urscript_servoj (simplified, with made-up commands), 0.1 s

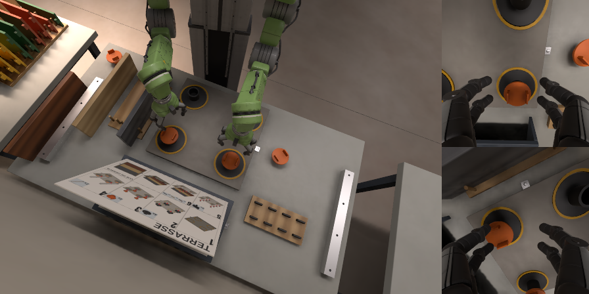R joints -11 -43 67 87 122 145 -8, 368 -142 936, 0 0 -100, -78 63 0, 81, tips 19 -49 147, 18 49 147, -18 48 147, -18 -48 147. L joints -11 -18 52 82 65 -154 -29, 444 127 937, 0 0 -100, 27 96 0, 81, tips 19 49 147, 18 -48 147, -18 -48 147, -18 48 147. Torso joints 788. Base. Camera 733 60 1691, -34 2 -94, -12 99 6
right: servoj([-0.1999, -0.7420, 1.1646, 1.5268, 2.1287, 2.5358, -0.1359])
right: rq_move(90)
right: set_thumb([0.019, -0.049, 0.147])
right: set_index([0.018, 0.049, 0.147])
right: set_middle([-0.018, 0.048, 0.147])
right: set_ring([-0.018, -0.048, 0.147])
left: servoj([-0.1935, -0.3179, 0.9044, 1.4267, 1.1344, -2.6880, -0.5093])
left: rq_move(92)
left: set_thumb([0.019, 0.049, 0.147])
left: set_index([0.018, -0.048, 0.147])
left: set_middle([-0.018, -0.048, 0.147])
left: set_ring([-0.018, 0.048, 0.147])
set_torso([0.788])
set_base([0.000, 0.000, 0.0000])

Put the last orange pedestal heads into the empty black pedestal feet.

right: servoj([-0.2002, -0.7329, 1.1624, 1.5183, 2.1293, 2.5348, -0.1347])
right: rq_move(89)
right: set_index([0.018, 0.050, 0.147])
left: servoj([-0.1918, -0.3084, 0.8967, 1.4218, 1.1317, -2.6841, -0.5141])
left: rq_move(91)
left: set_index([0.018, -0.049, 0.147])
left: set_middle([-0.018, -0.049, 0.147])
left: set_ring([-0.018, 0.049, 0.147])
set_base([-0.052, 0.010, -0.0050])
